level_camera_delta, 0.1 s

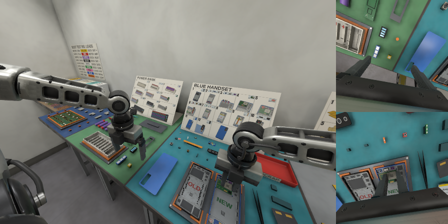R 206 394 226, 0 100 0, 86 0 -52, 23. L -149 337 316, 0 100 0, 93 0 -35, 110. Base. Camera 421, 0 46 89, 100 0 0

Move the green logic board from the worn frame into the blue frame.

R500509500500500500495 L500500500 B500500500
